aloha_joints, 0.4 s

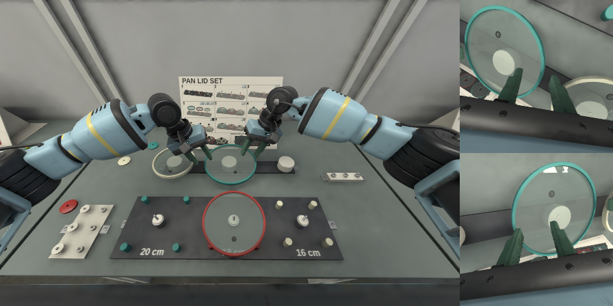R joints 107 26 -83 78 -82 79 -139, 566 -75 97, -6 34 -94, -16 93 35, 44. L joints 99 33 -73 94 86 -81 68, 537 95 97, 5 -33 -94, -15 93 -34, 44. Torso joints 433. Base. Head 0 46. Camera 181 0 494, 70 0 -72, 0 -100 0
[1.725, 0.575, -1.279, 1.647, 1.496, -1.414, 1.186, 0.40, 1.860, 0.448, -1.444, 1.367, -1.430, 1.384, -2.418, 0.40, 0.433, 0.000, 0.000, 0.000, -0.001, 0.802]

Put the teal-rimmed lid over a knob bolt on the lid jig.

[1.706, 0.522, -1.292, 1.563, 1.464, -1.383, 1.155, 0.40, 1.834, 0.441, -1.449, 1.288, -1.441, 1.372, -2.495, 0.40, 0.433, 0.000, 0.000, 0.000, -0.001, 0.801]
